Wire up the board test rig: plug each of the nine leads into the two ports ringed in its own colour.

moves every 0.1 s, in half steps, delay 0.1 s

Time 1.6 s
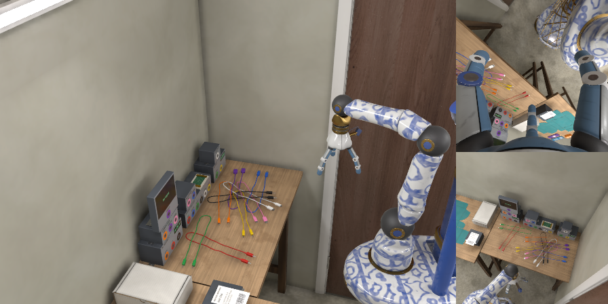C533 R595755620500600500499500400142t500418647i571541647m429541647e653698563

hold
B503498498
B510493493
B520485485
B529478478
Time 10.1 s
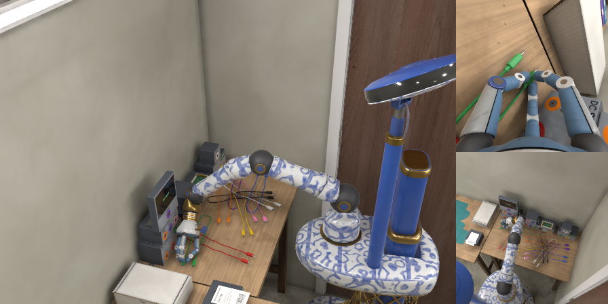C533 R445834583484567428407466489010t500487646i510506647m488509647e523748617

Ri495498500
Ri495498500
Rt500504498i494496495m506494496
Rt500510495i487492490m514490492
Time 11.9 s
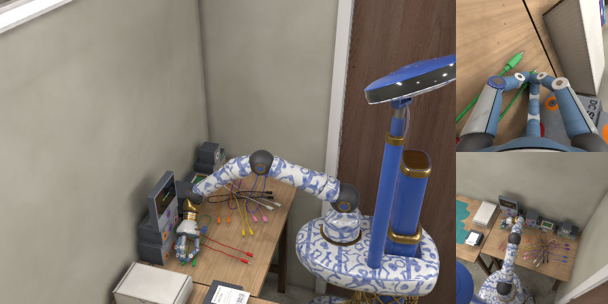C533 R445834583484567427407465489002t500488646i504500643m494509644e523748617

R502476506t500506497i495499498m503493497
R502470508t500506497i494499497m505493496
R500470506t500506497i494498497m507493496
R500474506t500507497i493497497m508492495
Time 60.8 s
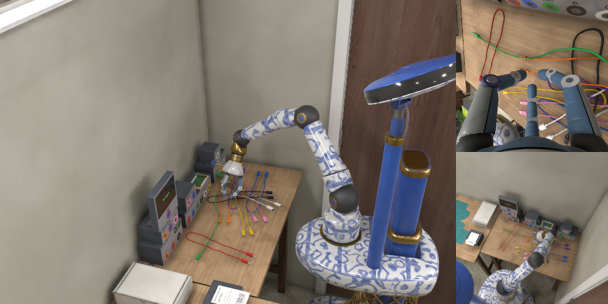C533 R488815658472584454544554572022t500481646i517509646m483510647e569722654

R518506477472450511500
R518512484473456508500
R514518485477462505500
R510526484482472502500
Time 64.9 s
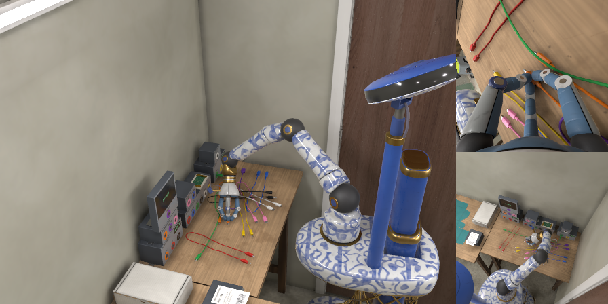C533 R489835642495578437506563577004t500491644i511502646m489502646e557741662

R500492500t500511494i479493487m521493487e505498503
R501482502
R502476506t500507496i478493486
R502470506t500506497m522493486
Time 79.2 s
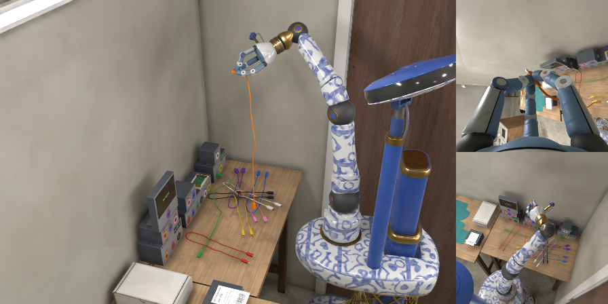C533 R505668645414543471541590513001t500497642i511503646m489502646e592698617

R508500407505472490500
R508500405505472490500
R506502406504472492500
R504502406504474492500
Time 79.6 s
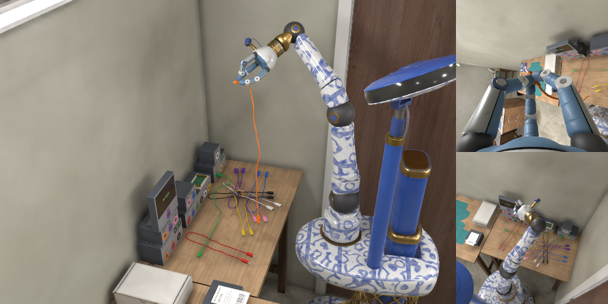C533 R506668627423549459543587523001t500497642i511503646m489502646e591698614

R504502406506476492500
R502502407506476494500
R501502405505476496500
R501502405505478496500
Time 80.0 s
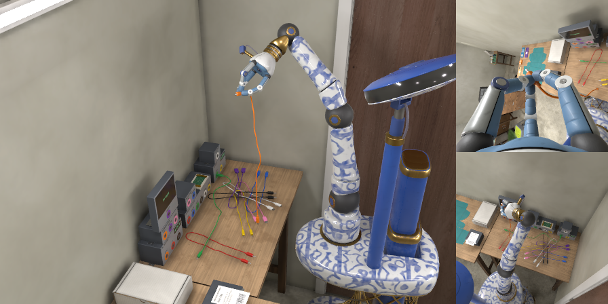C533 R507669605436555447542583536001t500497642i511503646m489502646e589698611

R501502403505478496500
R498504406503480497500
R496504407503480497500
R496504407503482497500
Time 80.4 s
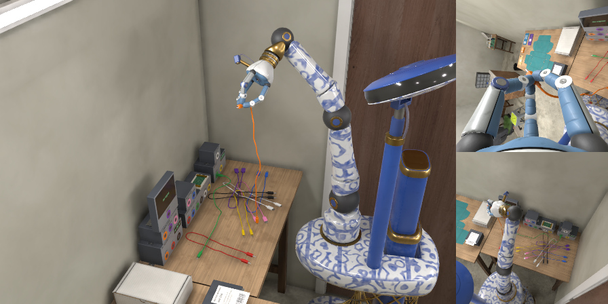C533 R506670585446559440538581545001t500497642i511503646m489502646e587698609

R493504406502484499500
R493506404502488499500
R491508406500492500500e481502491
R487510420498500501500
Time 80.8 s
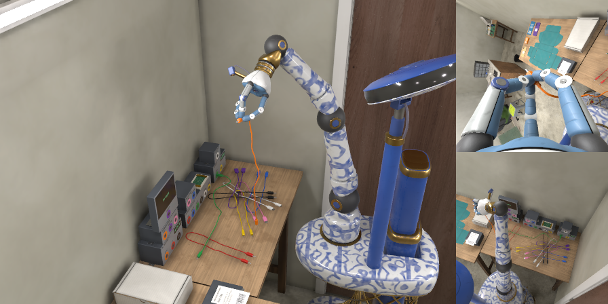C533 R505671565454561435534579551001t500497642i511503646m489502646e581699607

R488512435496506501500
R491510446494508502500
R489508459494508502500
R490506476496506501500
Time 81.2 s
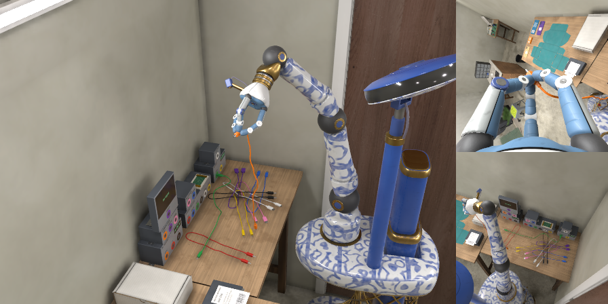C533 R503674550453560435534580549001t500497642i511503646m489502646e583698604

R493504485
R496502493
hold
R500500500
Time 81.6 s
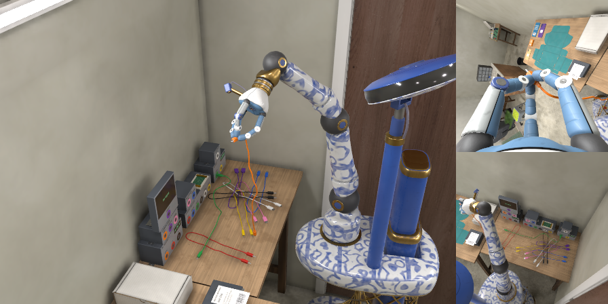C533 R501675546451559435535581547001t500497642i511503646m489502646e584698603

hold
hold
hold
hold
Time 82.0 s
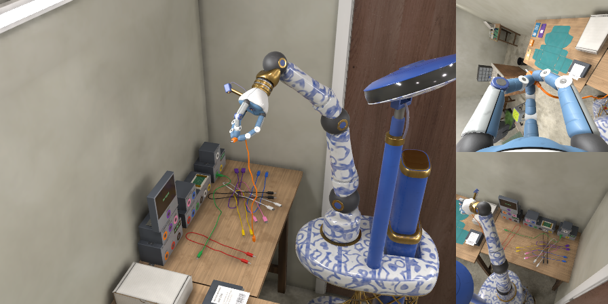C533 R501675546451558435535581547001t500497642i511503646m489502646e584698603

R500498500
hold
hold
hold
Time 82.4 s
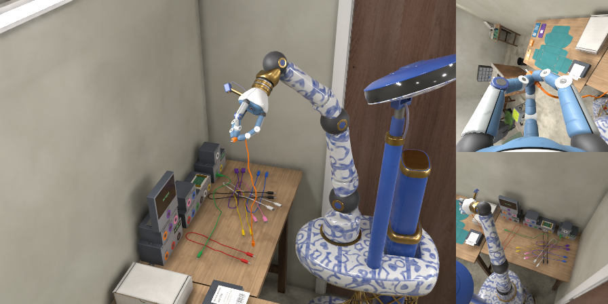C533 R501675546451558435535581547001t500497642i511503646m489502646e584698603

hold
hold
hold
hold
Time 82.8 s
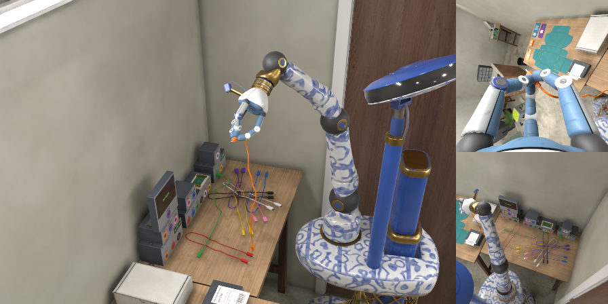C533 R501675546451558435535581547001t500497642i511503646m489502646e584698603

hold
hold
hold
hold
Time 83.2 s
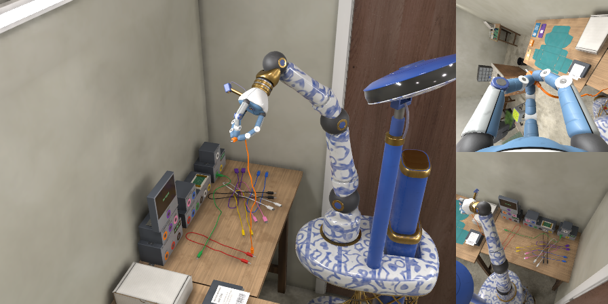C533 R501675546451558435535581547001t500497642i511503646m489502646e584698603

hold
hold
hold
hold
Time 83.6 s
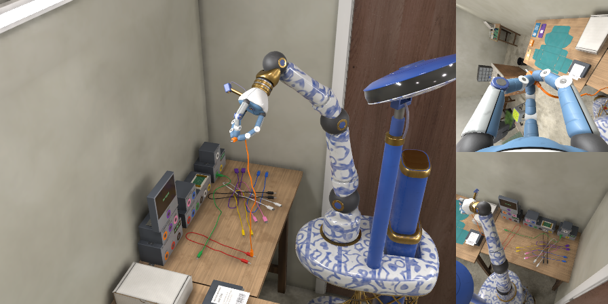C533 R501675546451558435535581547001t500497642i511503646m489502646e584698603

hold
hold
hold
hold
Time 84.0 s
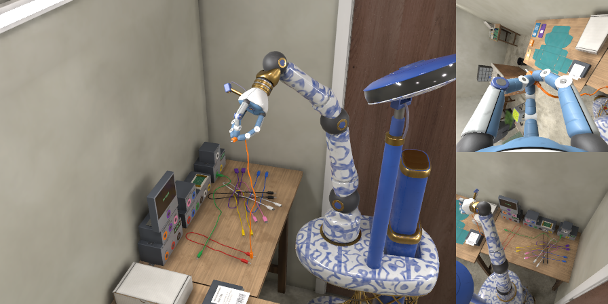C533 R501675546451558435535581547001t500497642i511503646m489502646e584698603

hold
hold
hold
hold
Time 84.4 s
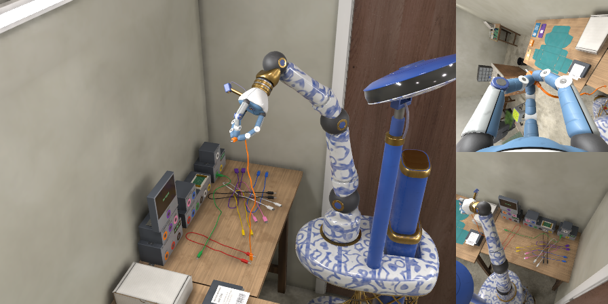C533 R501675546451558435535581547001t500497642i511503646m489502646e584698603

hold
hold
hold
hold
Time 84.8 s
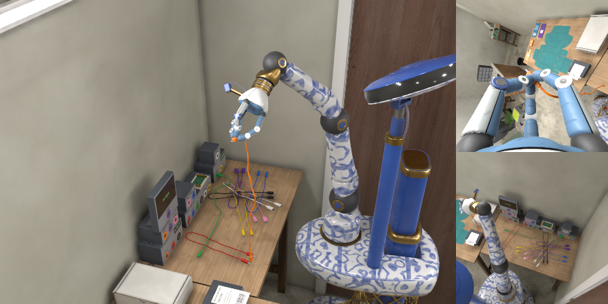C533 R501675546451558435535581547001t500497642i511503646m489502646e584698603

hold
hold
hold
hold
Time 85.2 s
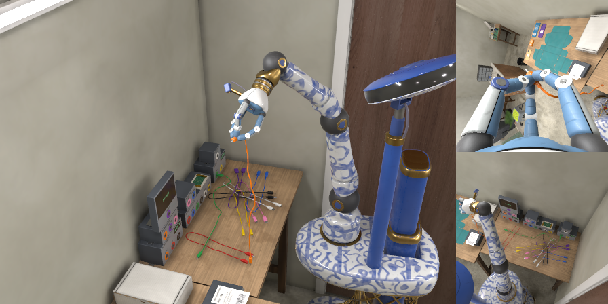C533 R501675546451558435535581547001t500497642i511503646m489502646e584698603

hold
hold
hold
hold
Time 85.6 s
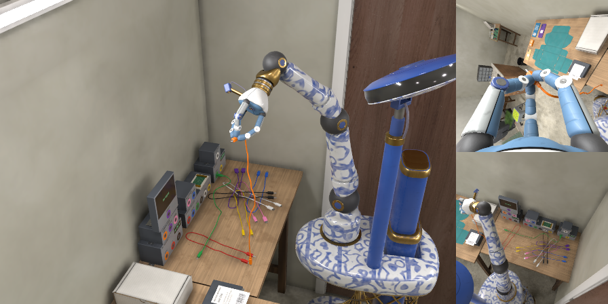C533 R501675546451558435535581547001t500497642i511503646m489502646e584698603

hold
hold
hold
hold
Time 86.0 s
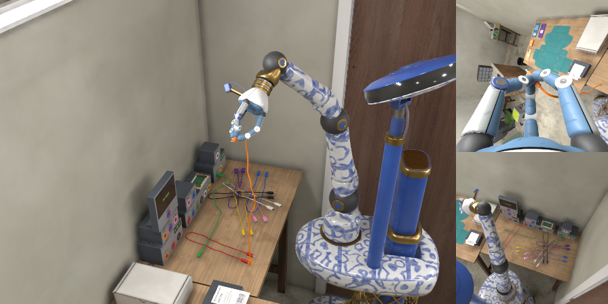C533 R501675546451558435535581547001t500497642i511503646m489502646e584698603

hold
hold
hold
hold
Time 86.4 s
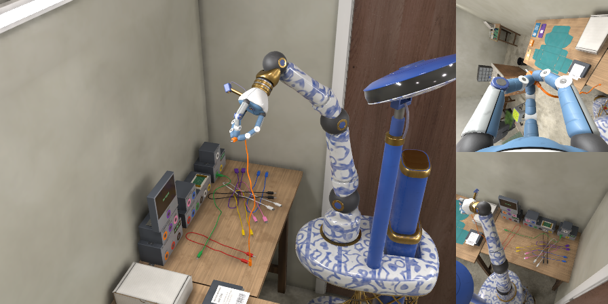C533 R501675546451558435535581547001t500497642i511503646m489502646e584698603

hold
hold
hold
R495516497
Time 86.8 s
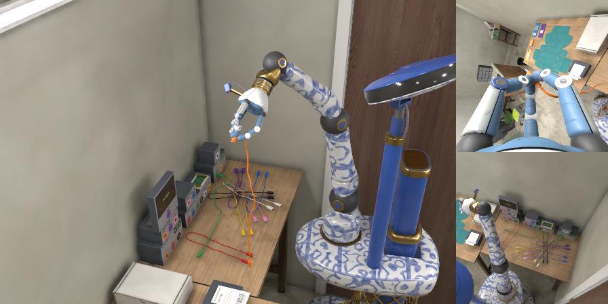C533 R501675546451558435535581547001t500497642i511503646m489502646e584698603

R486536496
R468554498
R448564500
R420566513
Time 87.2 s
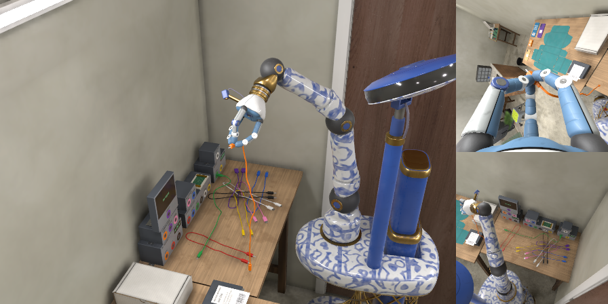C533 R498681545451558435535581547001t500497642i511503646m489502646e588697601

R403560525499500503500
R391556534
R393556540499498503500
R401568540498494501500
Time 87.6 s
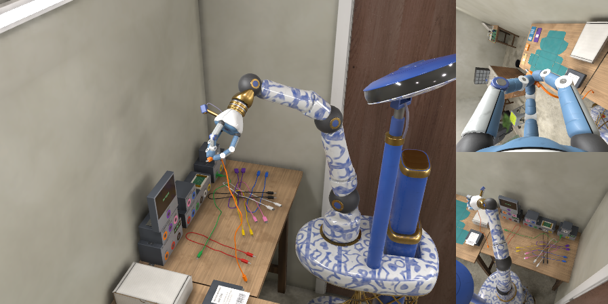C533 R479694550451558435534582547001t500497642i511503646m489502646e577700608

R414584540500490500500
R436600537503486501500
R456610533504484501500e463526543
R474616529506484498500e474524544
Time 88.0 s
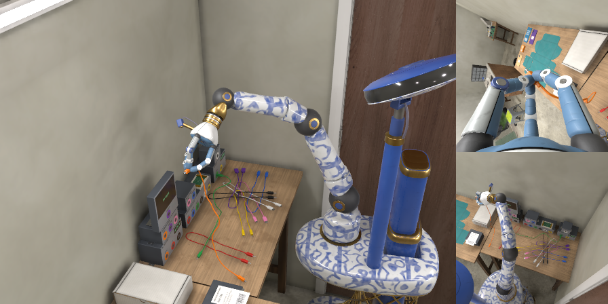C533 R462711558456558431531581549001t500497642i511503646m489502646e563706616

R481620527506486498500
R488620521506488498500
R493620519507490496500
R495622518507492496500
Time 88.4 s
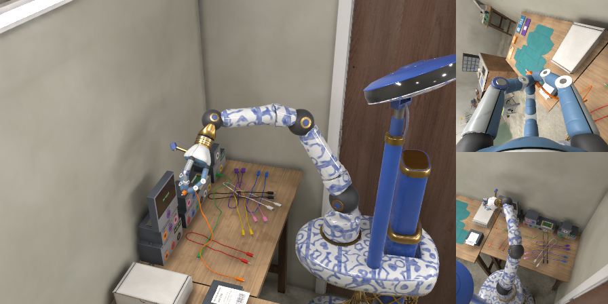C533 R458736563464561429526579555001t500497642i511503646m489502646e558711624

R499624517509496495500e484520528
R503624516509500495500
R504624513508506493500t500506497i479493487
R504624513507516496500
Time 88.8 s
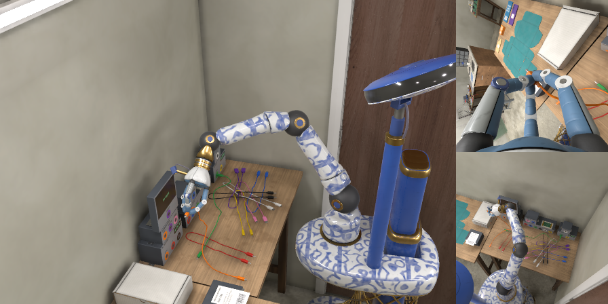C533 R457762567469566431526575560001t500497642i511503646m489502646e555715630

R506622513507528496500
R506616513507542496500
R506612511505554496500
R506596511504560499500
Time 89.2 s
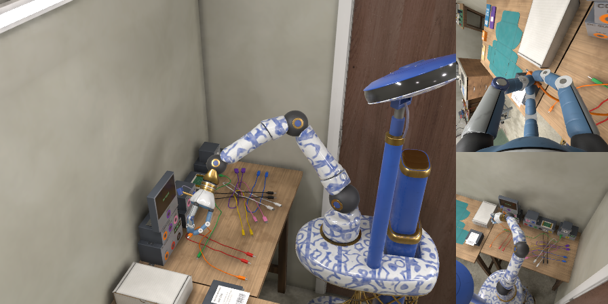C533 R458788569460569440540572557001t500497642i511503646m489502646e555715631

R505580509504562499500
R501570508504564499500
R496564508504564499500
R490560509502564499500
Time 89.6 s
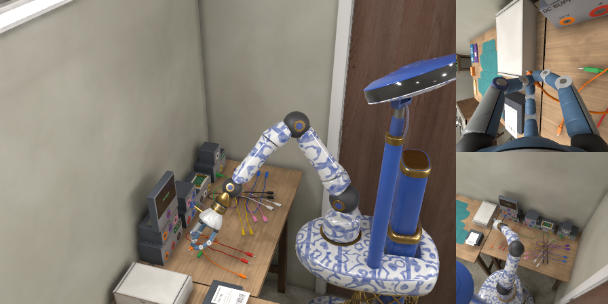C533 R458806572440571463561571536001t500497642i511503646m489502646e554712622

R484556509503564501500e474506385
R473556513503564503500e464520388
R463552516501564504500
R457546518501558504500
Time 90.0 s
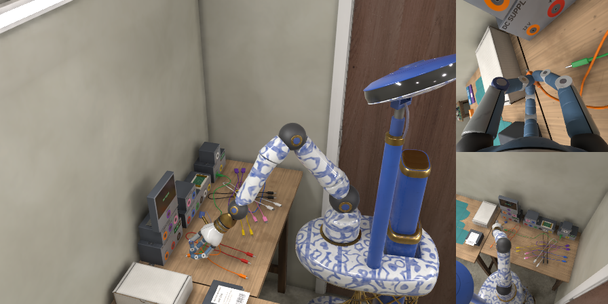C533 R454819575429570493570571507001t500497642i511503646m489502646e548714601

R455540516501548504500
R456532514501536504500
R459524511501526502500
R469516508501514502500
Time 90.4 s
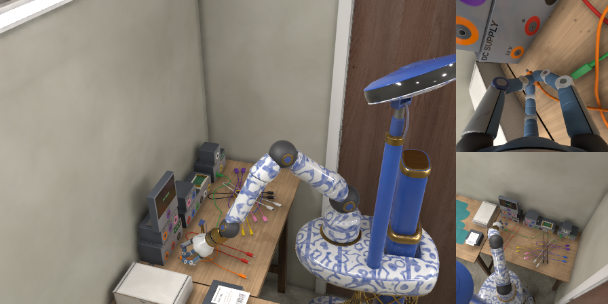C533 R446828580430569518566573483001t500497642i511503646m489502646e539723589

R477508505501506502500
R486502502
hold
hold
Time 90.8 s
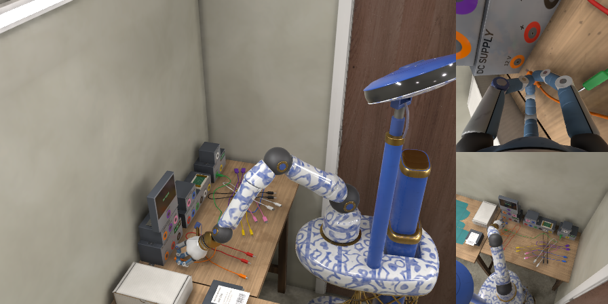C533 R441830582431568523565573479001t500497642i511503646m489502646e535728588

R500498500
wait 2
R490496503501500502500
R483494505
R482494508501500504500
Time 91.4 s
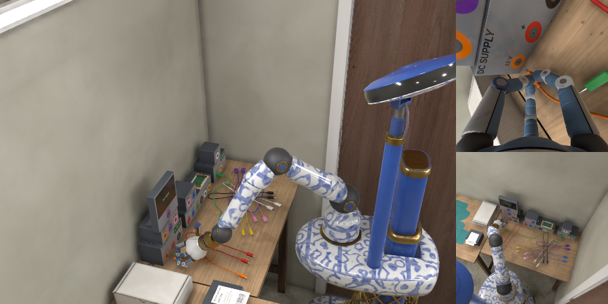C533 R440830582430567523564574479001t500497642i511503646m489502646e535728588

R485494507
R489496504501500504500
hold
hold
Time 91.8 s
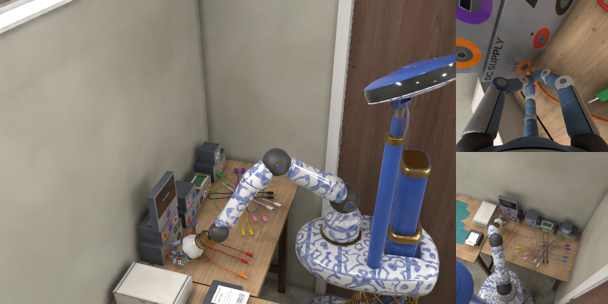C533 R436829583429566524563575480001t500497642i511503646m489502646e534729588

hold
R500500500
R496500501
R492500502
R491500505
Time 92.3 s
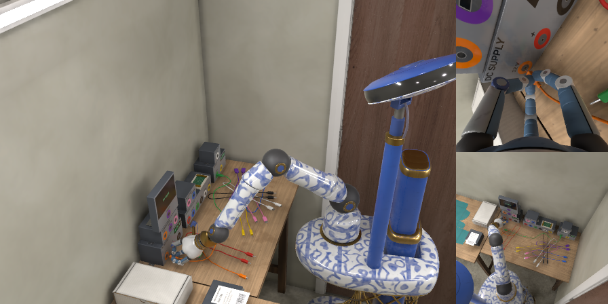C533 R436829583428565524562576480001t500497642i511503646m489502646e533729588

R491500505
R490498503
R490500503
R490500503
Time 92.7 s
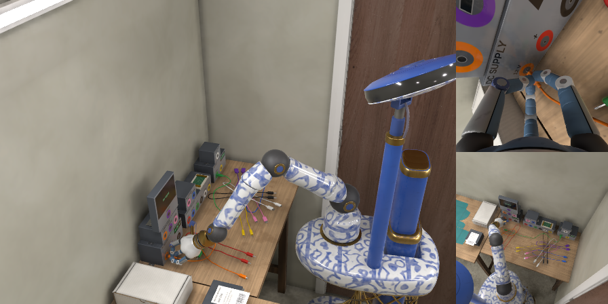C533 R435829584428566524562576480000t500497642i510503646m489502646e533730588

hold
hold
R492502502i480491487m521493487
hold
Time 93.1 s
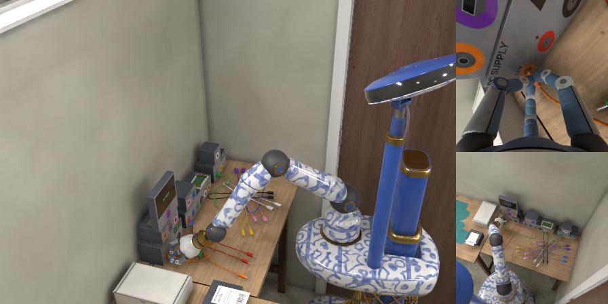C533 R434829584428566524562576480000t500497642i510504646m489503646e533730588

R491502505
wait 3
R494502502t500512492i470485476m531486476
R496502501t500513491i472486478m529487478
R498502501t500505497i489495494m511495494
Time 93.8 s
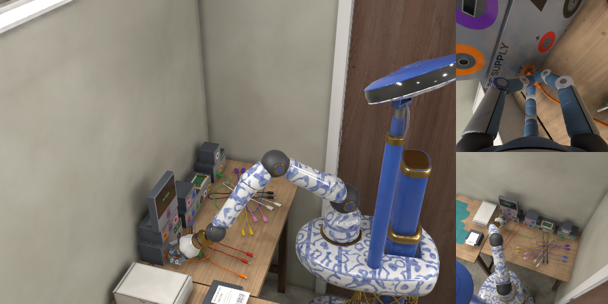C533 R434829584428566524562576480000t500498642i510503646m490503646e532730588

Rt500499500i500501500m499501500
Rt500498500i501501500m499501500
Rt500497500i501501500m498501500
Rt500497501i502501500m499501500
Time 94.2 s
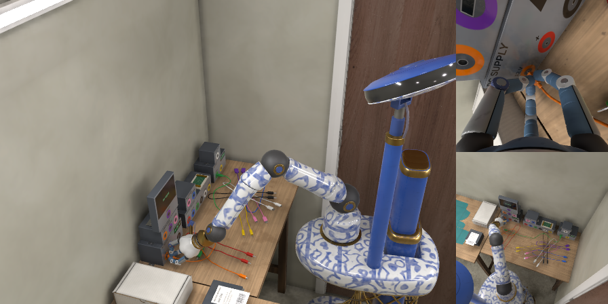C533 R434829584428565524562576480004t500497641i512504646m488504646e532730588

Rt500493502i504503500m497503500
Rt500491503i504504500m497504500
Rt500490503i502504500m498504500
Rt500493503
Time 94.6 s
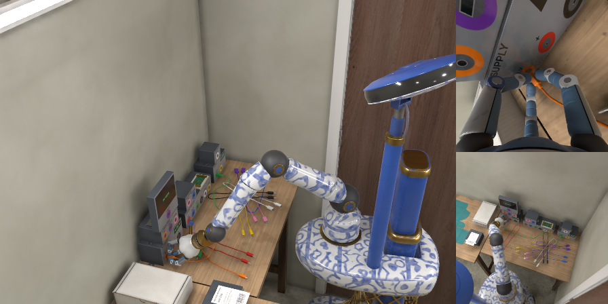C533 R433829584428565524562576480014t500489644i516507646m485507646e532731588

Rt500495502
hold
R502500499501500502500
R508502499503500510500
R514504498505500515500
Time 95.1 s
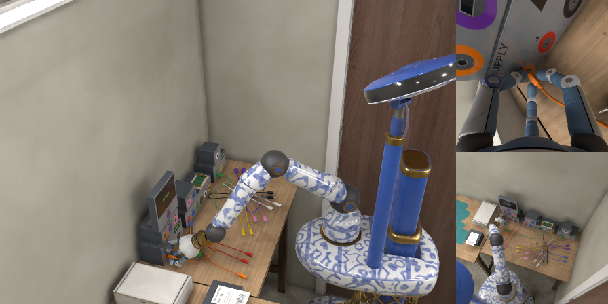C533 R433829584428565524562576480019t500483646i516509646m484509646e532731588

R516506497506500519500
R515508495507500521500
R515508495507500521500
R515506495507500521500t500502500i498499500m502499500
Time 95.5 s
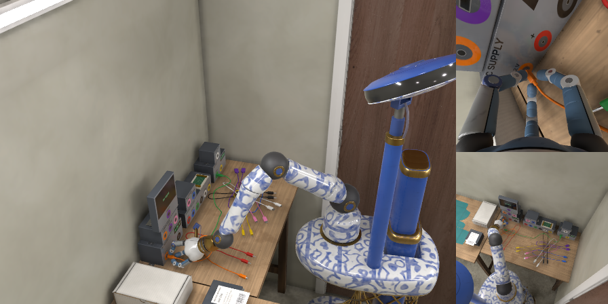C533 R436830584420555526552584483020t500482646i516509646m484509646e532732587

R516506497507500521500t500503499i496498498m505498498
R514508498509502520500t500514493i482490489m518490489
R508504498506502513500t500501500i499500500m501500500
R504502499502500506500t500509495i488493493m512493493
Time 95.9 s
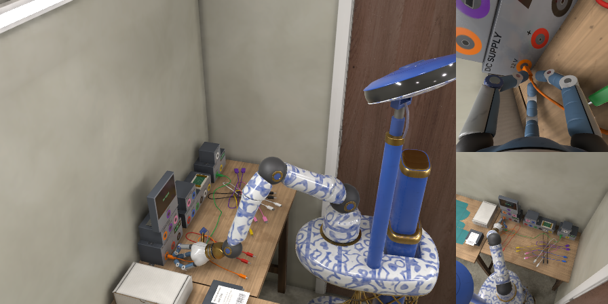C533 R439831583414541529539591488009t500487645i510506644m490506644e530735584

Rt500496502i504503503m497502502
Rt500507497i491495495m510494495
Rt500518489i478488483m523488482
Rt500528480i468482468m533482467
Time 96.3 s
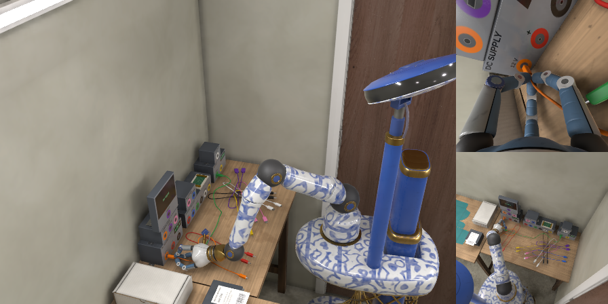C533 R439831582412539529537592489003t500489644i508504643m492504643e529736583

Ri468483468
Ri468483469
hold
hold
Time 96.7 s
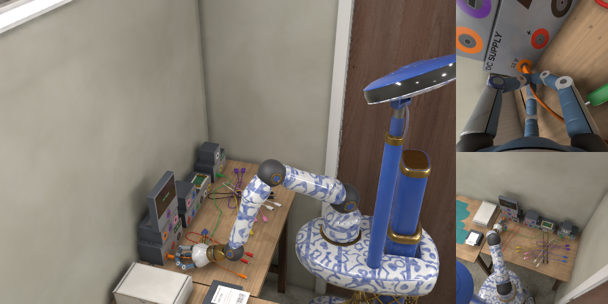C533 R439831583412538529537592489000t500492643i507502642m493503642e529736583

R500498500m532483468
R498494501
R494494502
R490498503
R489500504
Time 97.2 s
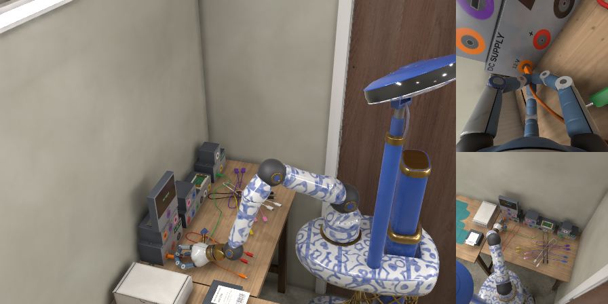C533 R438830583413539529537592489000t500493642i507502642m493503642e530736583

R485500507
R482498508
R480498509
R480498509
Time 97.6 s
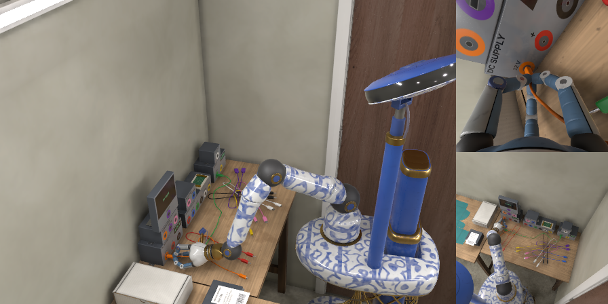C533 R437830583413539529537592489000t500493642i506503642m493503642e529737584

R480496509i469483470m532482469
R480498510t500523483i470483472m531483471
Rt500520487i473485477m528484476
Rt500516490i476487482m524486481
R480498510t500513492i480490486m521489485
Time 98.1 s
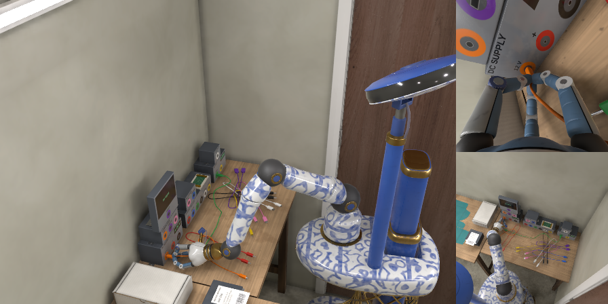C533 R436830583413539529538592489000t500494642i507503642m493503642e529737584

Rt500509495i484492491m516491490
Rt500505497i489495494m512494493
Rt500502500i493497498m507496498
R482500510t500501500i495498499m506497498
R488500508t500497502i499500502m501499501
